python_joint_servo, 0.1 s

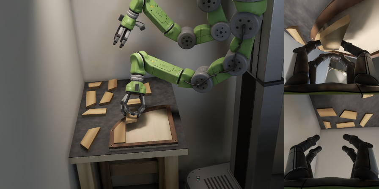R joints 18 -22 86 76 130 140 32, 524 -321 279, 51 -9 -85, 19 98 0, 60, tips 18 -38 147, 18 38 147, -18 38 147, -18 -38 147. L joints -34 8 32 67 11 -136 67, 539 71 69, 30 54 -79, -95 19 -23, 42, tips 18 28 146, 18 -31 146, -18 -4 139, -18 6 139. Torso joints 746. Base. Camera 715 1393 910, -15 -86 -49, -98 20 -6
right.servo_j([0.308, -0.381, 1.492, 1.335, 2.276, 2.436, 0.556])
right.gripper.move(0.060)
right.move_thumb(0.018, -0.038, 0.147)
right.move_index(0.018, 0.038, 0.147)
right.move_middle(-0.018, 0.038, 0.147)
right.move_ring(-0.018, -0.038, 0.147)
left.servo_j([-0.599, 0.140, 0.567, 1.169, 0.198, -2.375, 1.164])
left.gripper.move(0.042)
left.move_thumb(0.018, 0.028, 0.146)
left.move_index(0.018, -0.031, 0.146)
left.move_middle(-0.018, -0.004, 0.139)
left.move_ring(-0.018, 0.006, 0.139)
torso.move(0.746)
base.move(0.000, 0.000, 0.000)

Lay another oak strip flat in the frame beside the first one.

right.servo_j([0.309, -0.384, 1.494, 1.336, 2.275, 2.437, 0.555])
right.gripper.move(0.061)
left.servo_j([-0.593, 0.142, 0.563, 1.159, 0.194, -2.376, 1.193])
left.gripper.move(0.027)
left.move_thumb(0.018, -0.007, 0.131)
left.move_index(0.018, 0.019, 0.120)
left.move_middle(-0.018, 0.017, 0.126)
left.move_ring(-0.018, -0.015, 0.126)
